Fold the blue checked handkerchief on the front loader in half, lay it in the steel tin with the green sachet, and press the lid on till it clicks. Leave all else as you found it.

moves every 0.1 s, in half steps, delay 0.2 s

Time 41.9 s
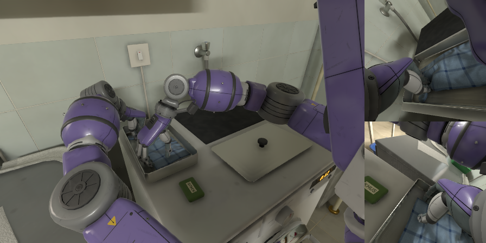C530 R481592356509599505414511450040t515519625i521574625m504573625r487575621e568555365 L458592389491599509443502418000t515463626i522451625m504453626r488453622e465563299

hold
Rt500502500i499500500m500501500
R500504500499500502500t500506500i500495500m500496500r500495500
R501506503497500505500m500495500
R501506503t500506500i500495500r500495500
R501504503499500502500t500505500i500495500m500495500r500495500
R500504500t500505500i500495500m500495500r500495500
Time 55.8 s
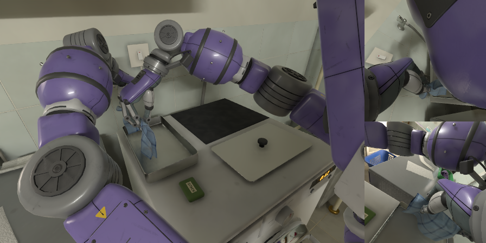C530 R475560353500600500414500450000t514539626i522552626m503552626r487547622e559541351 L455560385474595516447500415000t514462626i521450626m504452626r488453622e467547295

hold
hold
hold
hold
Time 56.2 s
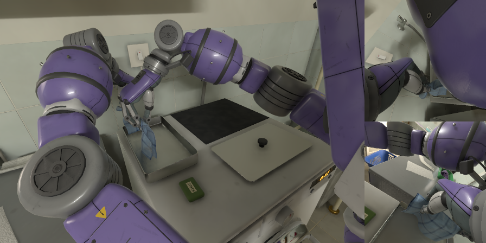C530 R475560353500600500414500450000t514539626i522552626m503552626r487547622e559541351 L455560385474595516447500415000t514462626i521450626m504452626r488453622e467547295

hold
R481498488496500510500 L480500487
R461500476492500521500e505504508 L459500475
R445508467489500529500e509510515 L439508465
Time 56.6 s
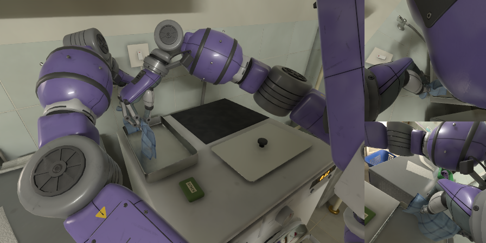C530 R474560352499600500413499450000t514539626i522552626m503552626r487547622e559541352 L455560384474595516447500415000t514462626i521450626m504452626r488453622e466547294

R443518467490502531500 L436520463
R458544477492502525500 L453546473
R482566491492500516500 L483566490
R518570513493500507500 L519568512
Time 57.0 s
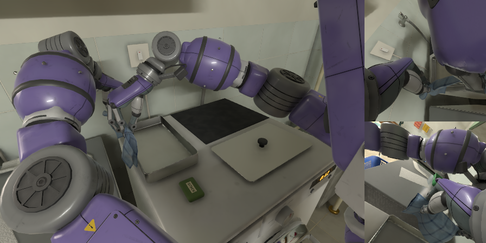C530 R462562345479598493416479451000t514539626i522552626m503552626r487547622e561546356 L443563377474595516447500415000t514462626i521450626m504452626r488453622e462550289

R548560529 L546560528
R562554536 L561554535
R561552535498498499500 L561552535e500518507
R562552536 L562554536
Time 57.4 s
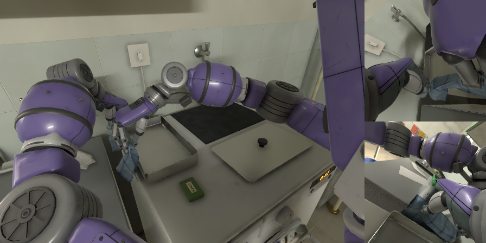C530 R468576349474596490417473452000t514539626i522552626m503552626r487547622e572555368 L448576380474595516447500415000t514462626i521450626m504452626r488453622e459558288

R561546535497500498500e563526534 L561546535
R555534533497500498500 L557534533
R548524529 L550524529
R539514521498498496500 L538512523
